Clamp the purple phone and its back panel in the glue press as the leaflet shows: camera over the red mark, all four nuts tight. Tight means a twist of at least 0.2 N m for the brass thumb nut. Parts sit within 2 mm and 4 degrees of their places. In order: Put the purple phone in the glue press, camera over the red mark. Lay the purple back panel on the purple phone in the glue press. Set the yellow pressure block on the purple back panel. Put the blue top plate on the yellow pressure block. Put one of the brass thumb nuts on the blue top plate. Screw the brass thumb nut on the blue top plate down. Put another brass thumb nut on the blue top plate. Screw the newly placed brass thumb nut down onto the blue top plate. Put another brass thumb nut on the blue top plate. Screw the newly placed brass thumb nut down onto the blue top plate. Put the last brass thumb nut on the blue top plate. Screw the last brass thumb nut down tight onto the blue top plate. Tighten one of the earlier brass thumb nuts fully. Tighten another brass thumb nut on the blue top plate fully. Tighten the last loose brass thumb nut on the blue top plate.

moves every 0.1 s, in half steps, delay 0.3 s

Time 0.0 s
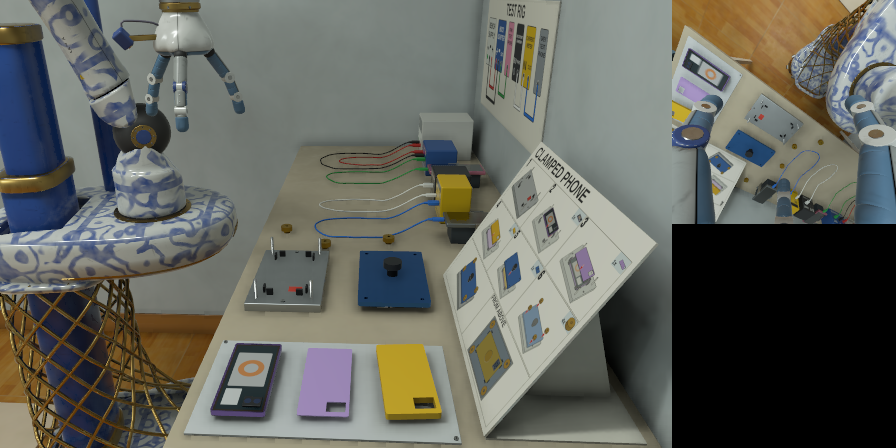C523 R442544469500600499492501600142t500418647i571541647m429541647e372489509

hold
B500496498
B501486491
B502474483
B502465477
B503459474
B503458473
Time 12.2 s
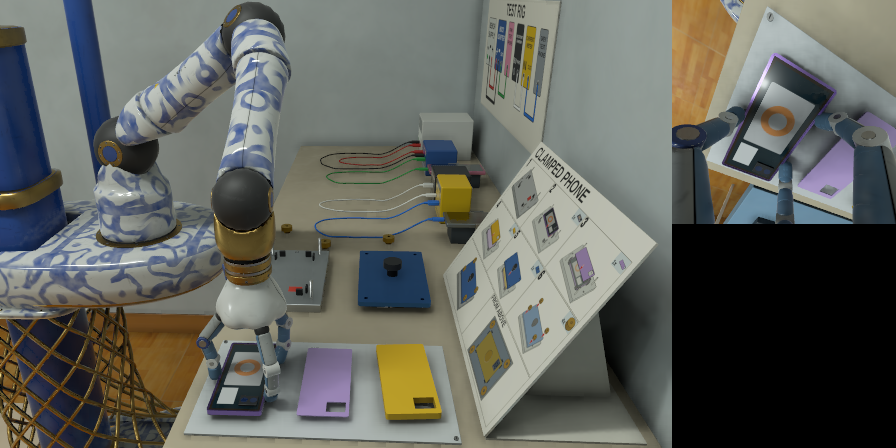C523 R473620406501600500600499496084t500444647i539525646m460525647e467516475

R511440561e477458563
R513468588e478462576
R515488599i499493500m501492500e475468579
R514496604e474472578
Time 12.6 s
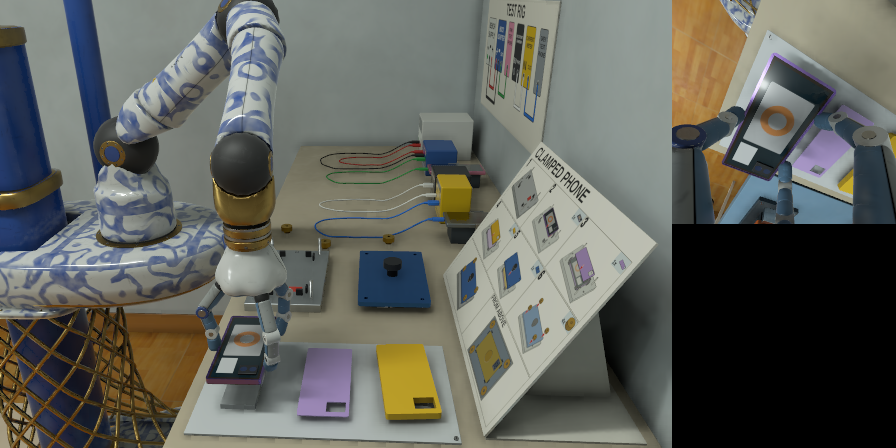C523 R474606411501600499600499495084t500443647i539524646m460525646e463507486

R514498604e470476575
R516498605e467478573
R517498603e464482571
R515498602e461486568
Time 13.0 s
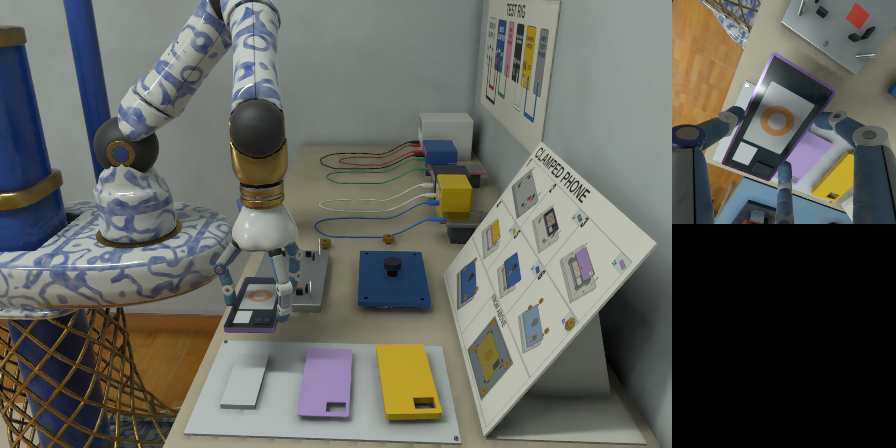C523 R476604433501600499600499495084t500443647i539524646m460525647e456501503

R514500604e459490567
R515500602e459494564
R515506596e464498558
R512518587e474504548
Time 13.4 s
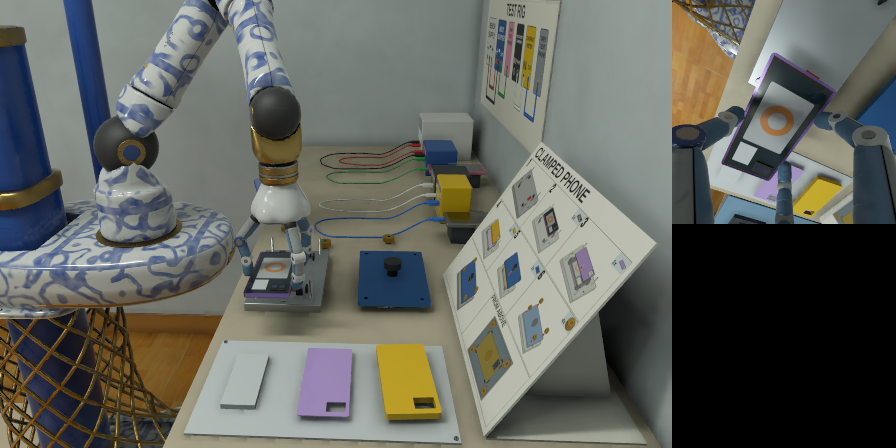C523 R479604456501600499600499495084t500443647i539524646m460524647e447497519

R508532562e495510529
R505540534e513512512
R503532512e517510501
R500520503501500498500e512506497
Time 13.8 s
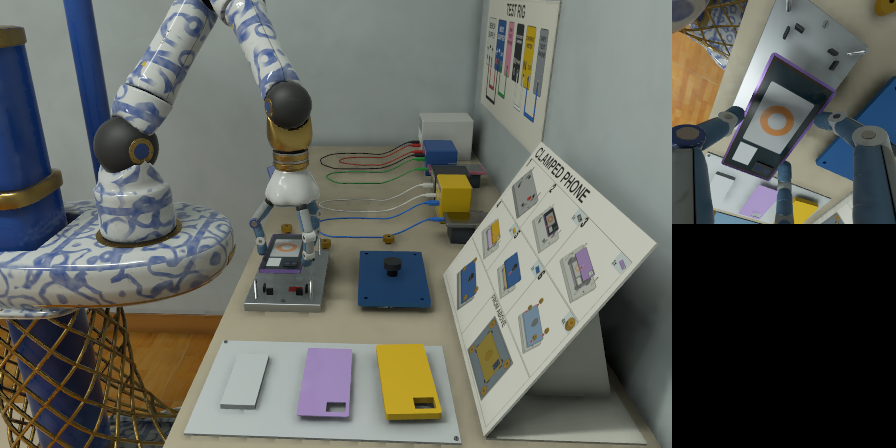C523 R482607477501600500600499495084t500443647i539524646m460524647e442498530

R500510500e507502498
hold
R500500500
hold
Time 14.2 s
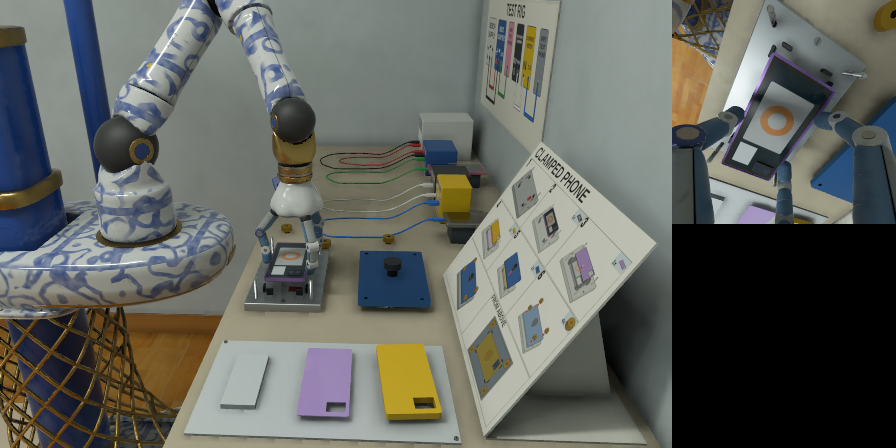C523 R482614479501600500600499495084t500443647i539524646m460524647e445500530

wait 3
R498500509
R498502516
R498502513
R499504504
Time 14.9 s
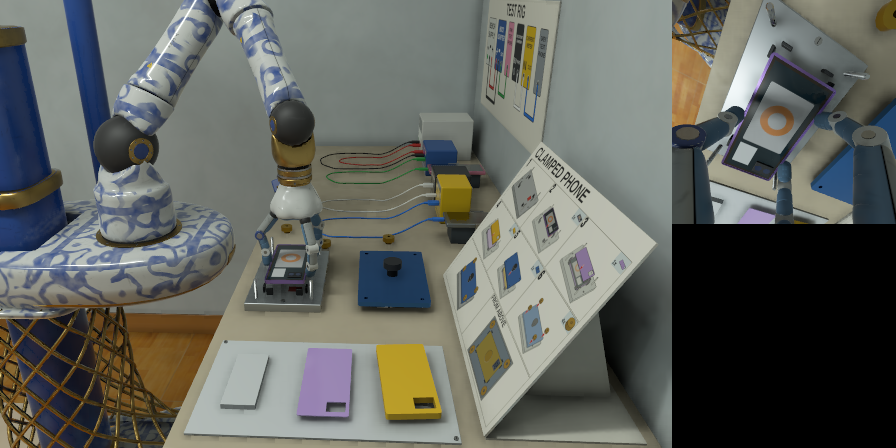C523 R482614480501600500600499495084t500443647i539524646m460524647e445500530

R500508500
R500510500499502502500
R498510499
R500510500500500500500
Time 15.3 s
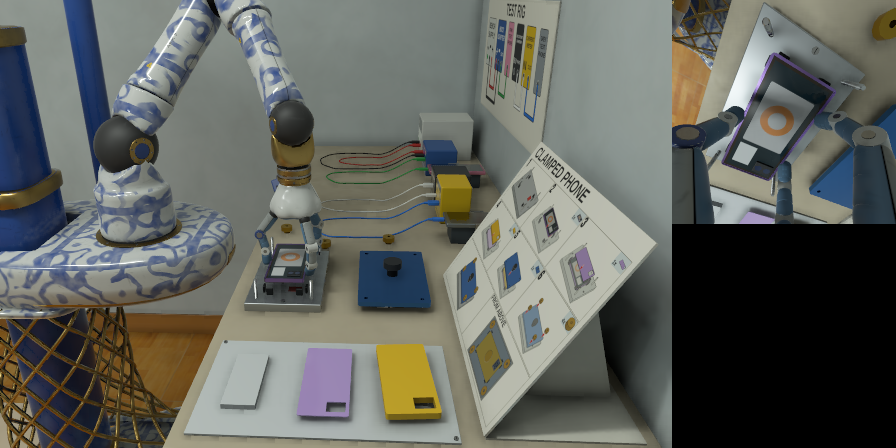C523 R482615482501600500600499495084t500443647i539524646m460524647e445500531

R500510500
R500510500
R498508499
R498504499t500507500i499495500m501495500
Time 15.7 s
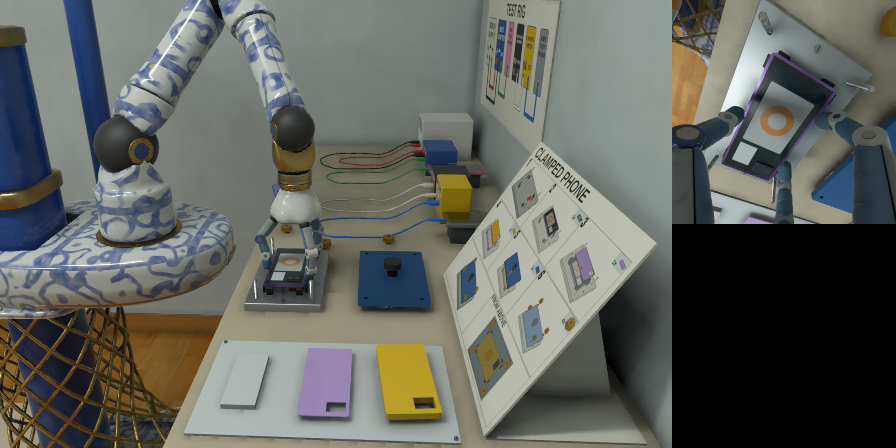C523 R482618482501600500600499495084t500443647i539524646m460525647e446501531

Rt500502500i500498500m500498500
R500500500t500499500i501500500m499500500
Rt500499500i501500500m499500500
Rt500498500i502501500m498501500
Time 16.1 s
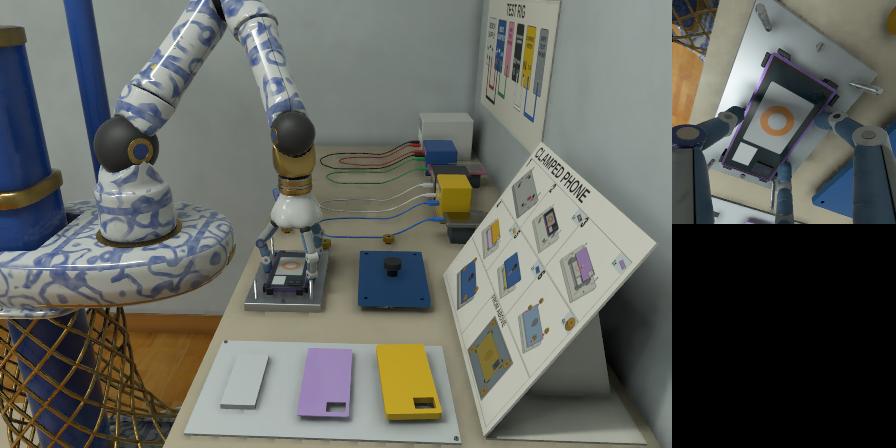C523 R482619482501600500600499495085t500443647i539524647m459525647e447502530

Rt500498500i503501500m497501500
Rt500495500i507503500m492503500
Rt500497500i510505500m491504500
Rt500499500
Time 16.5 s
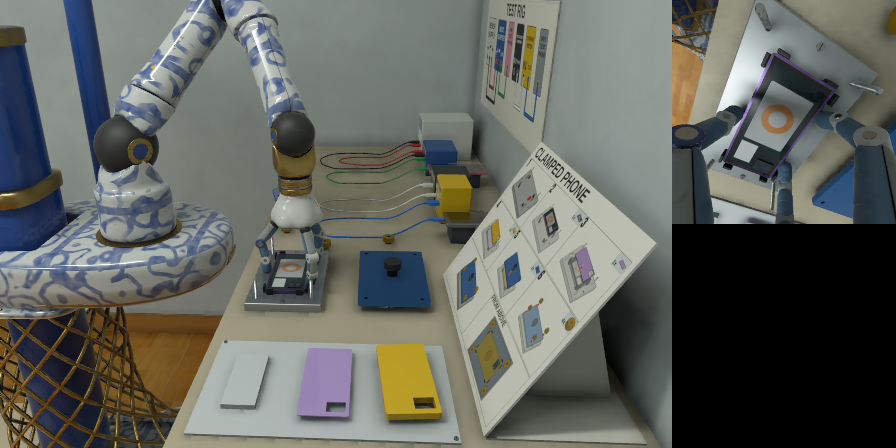C523 R482619482501600500600499495089t500440647i541525647m458526647e447502530

Rt500503500i505502500
Rt500504500m499500500
hold
hold
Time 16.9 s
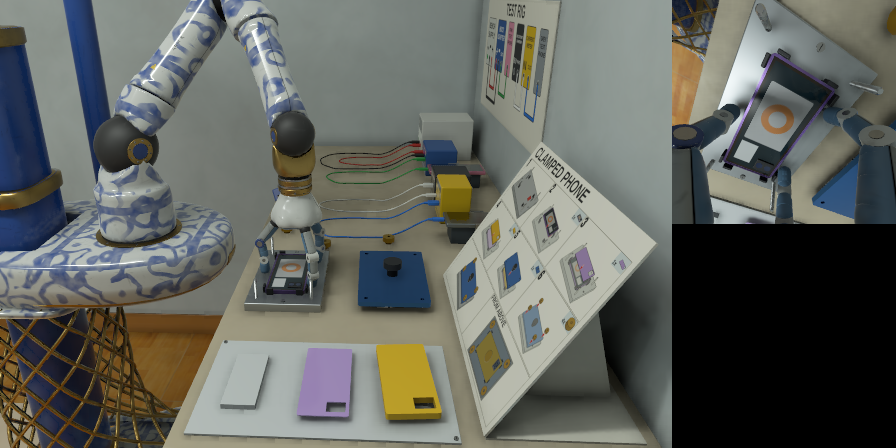C523 R482619482501600500600499495103t500439647i550530647m449530647e447502530

hold
R500480500t500499500i502501500m499500500
R501456496
R505436476e471482498
R513428450e486486485
R520450415e527498458
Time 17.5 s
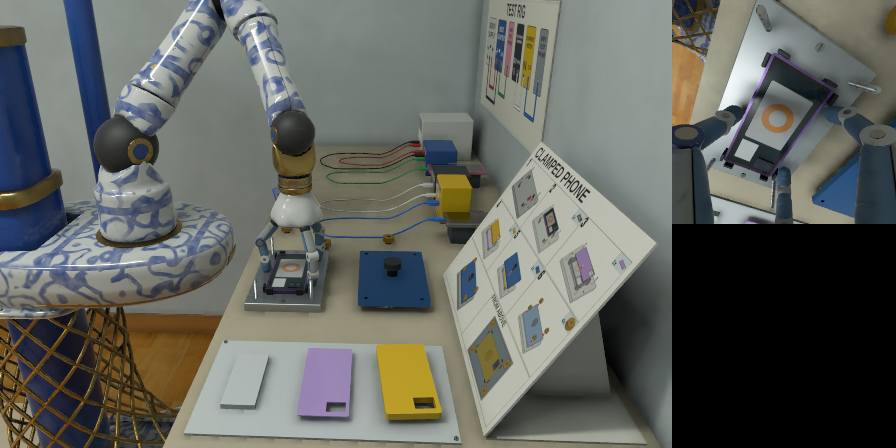C523 R482616482501600500600499495102t500441647i551530647m449530647e444499531

R526480384500498500500e565514434
R531498370e578528421
R530502372500500500500e574536416
R529500369500500500500e568540411
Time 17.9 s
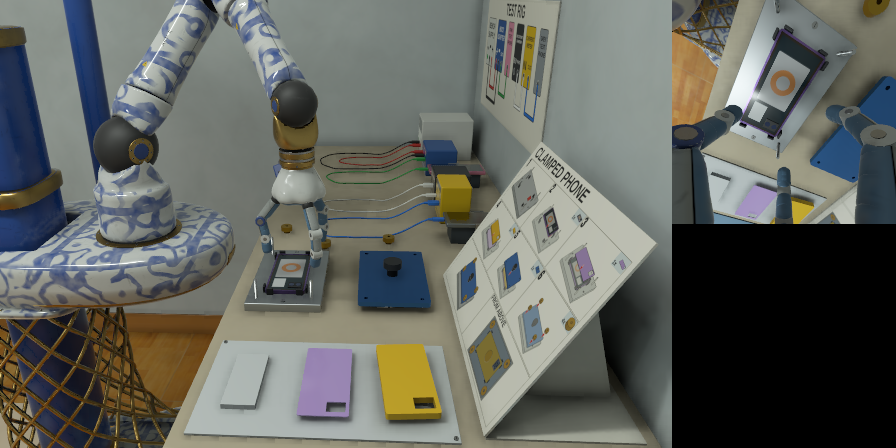C523 R486604467501600500600499495104t500440647i552530647m449530647e449499522

R529500369e559542406
R528502371e548546403
R528504373e539552402
R526510384500500497500e530552405
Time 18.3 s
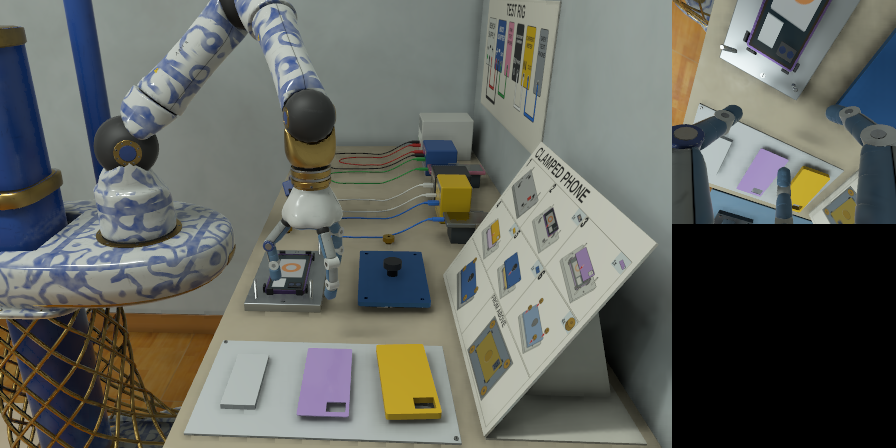C523 R493604439500600501600500496104t500440647i552530647m449530647e465508502

R522520401e521550416
R515534431e516544439
R509544462
R504536485
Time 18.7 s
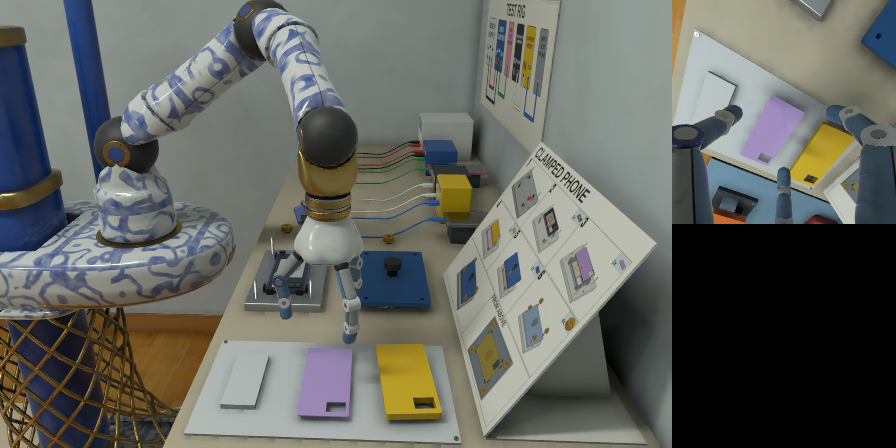C523 R499605413500600501600500496104t500440647i552530647m449530647e472520481

R501524496498498499500
R500512500
R502506501
hold
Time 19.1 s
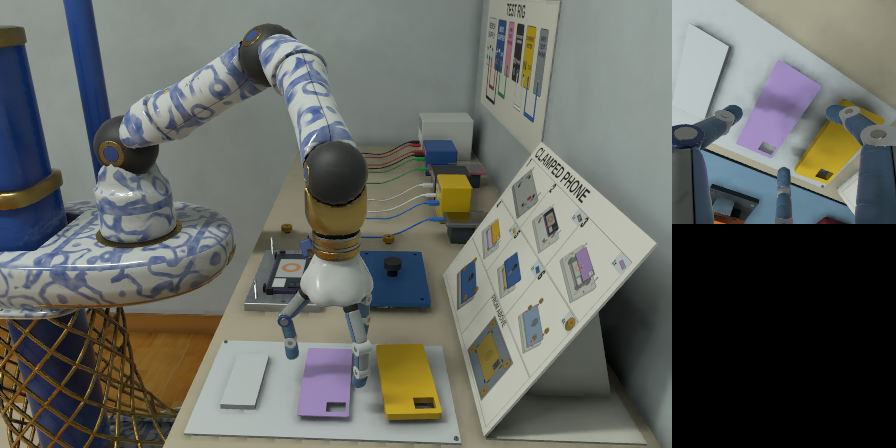C523 R501613405500600501600500496104t500440647i552530647m449530647e474525476

R500500500
hold
hold
hold
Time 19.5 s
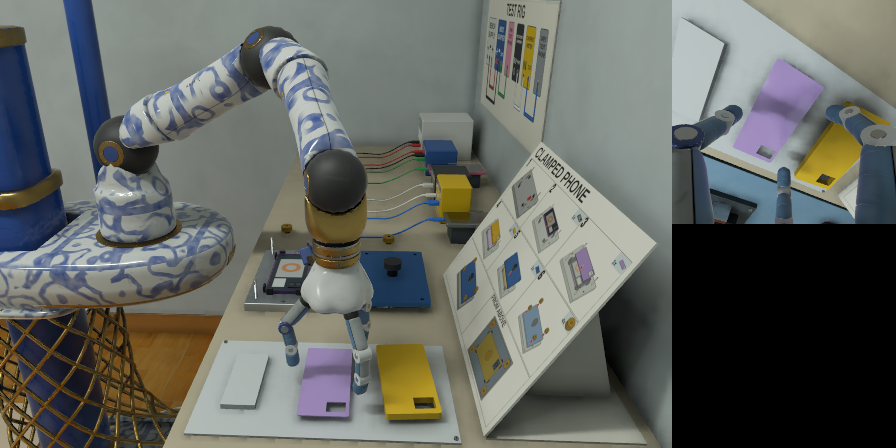C523 R501614405501600501600499497104t500440647i552530647m449530647e474525476

R500512500
R498526499
R498530499
R498528499498502499500
R500522500
R500514500
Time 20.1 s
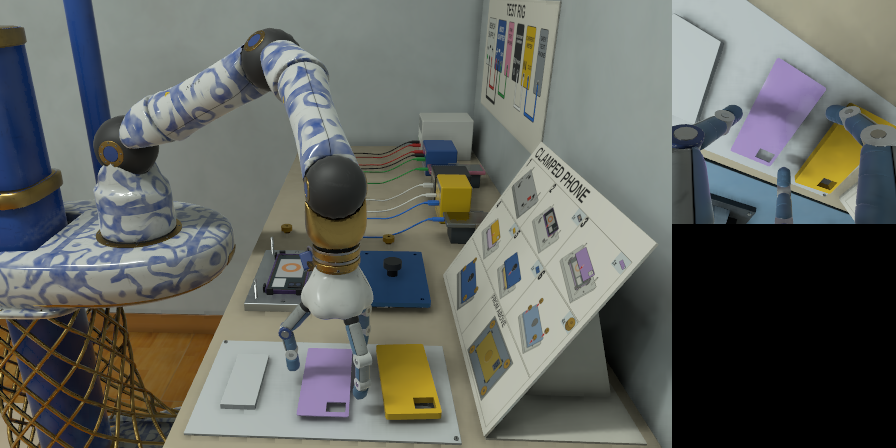C523 R501618405501600501600499497104t500440647i552530647m449530647e475527475

hold
hold
Rm499500500
Rt500506500i496497500m504498500
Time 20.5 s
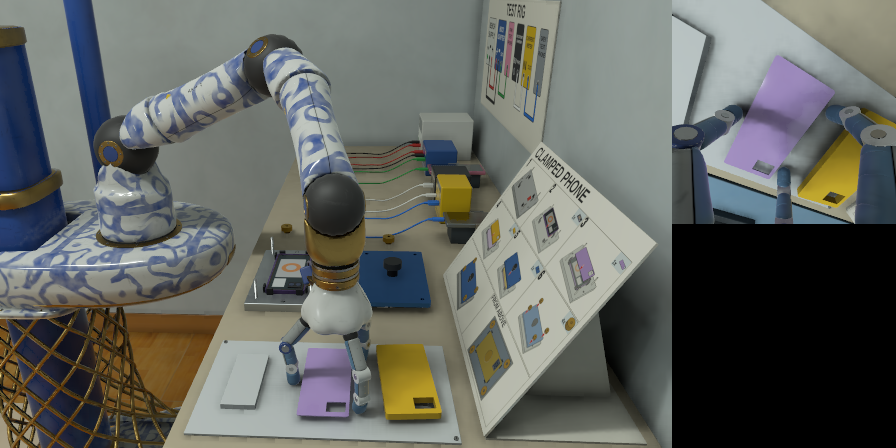C523 R501622405502600500600498496104t500440647i552530647m449530647e475528475

Rt500512500i491495500m509495500
Ri490494500m510494500
Rt500509500i490494500m509494500
Rt500494500i496497500m499500500
Rt500497500i498498500m502498500
Ri500499500
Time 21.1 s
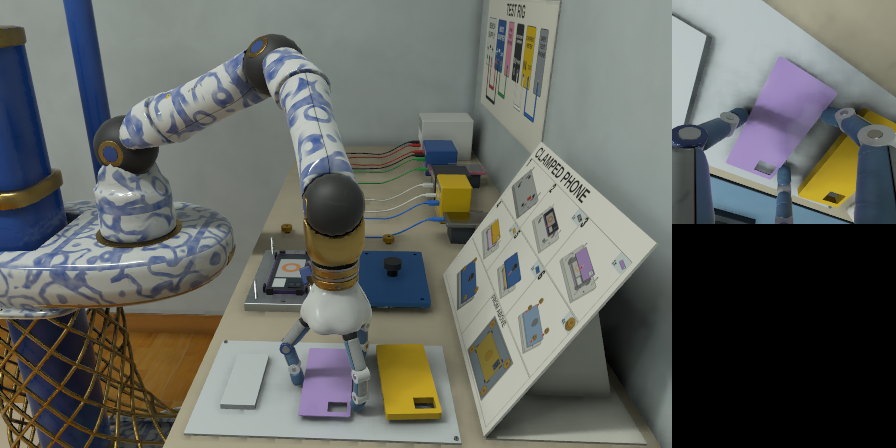C523 R501622405501600500600499496089t500448647i545527647m455527647e475528475

Rt500502500i497498500m504498500
hold
Rt500502500m504498500
Rt500503500i497498500m504498500
R500500500
R500496500m503498500
R499482502
R499464502e497488510
R498444509
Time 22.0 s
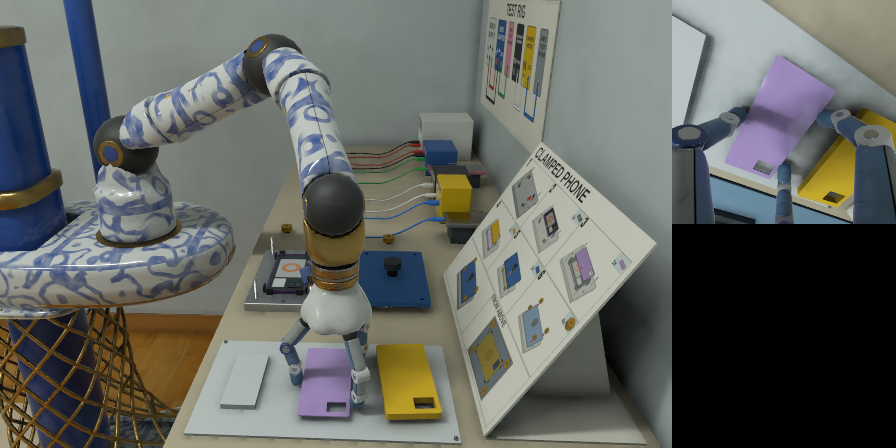C523 R501622405502600500600498496086t500445647i542525647m458525647e475528475

R496426525
R490430553
R483458582e480448575
R478484601e477454586
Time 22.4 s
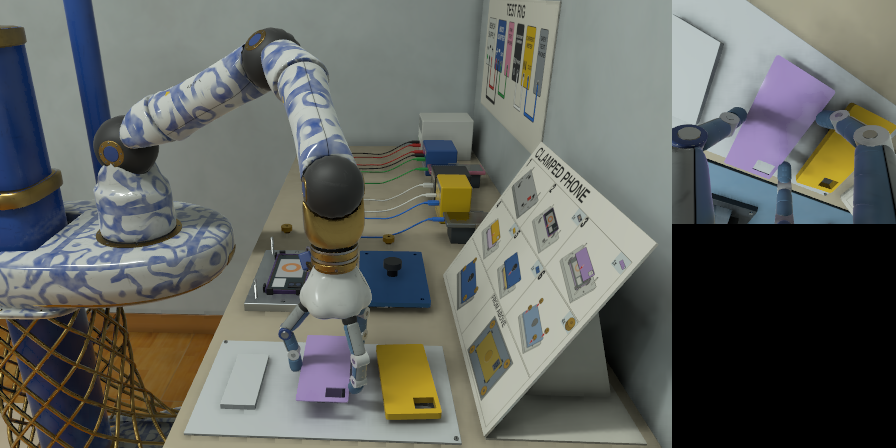C523 R500612407502600500600498496085t500445647i542525647m459525647e473522479

R477494606e471456584
R476498607e467460580
R477500606e461464578
R476500607e456466575
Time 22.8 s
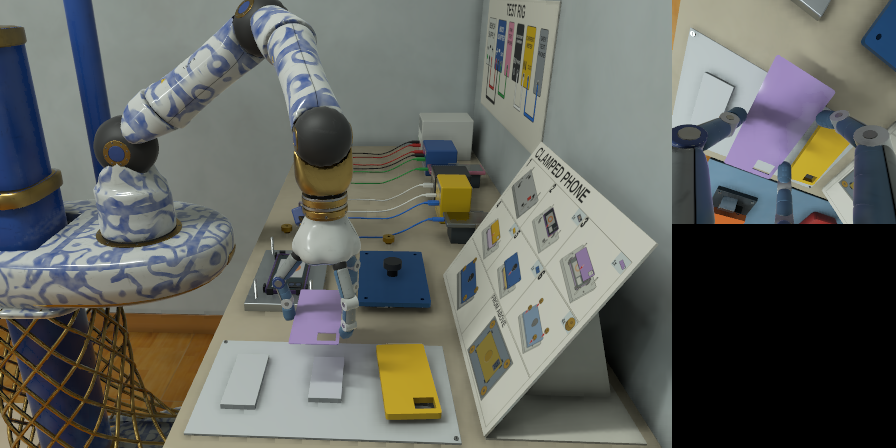C523 R496604425502600500600498496085t500445647i542525647m459525647e467510497

R476498607t500503500i499497500m501497500e451468571
R476498607e445472569
R477500606e442476564
R479506604e442482559
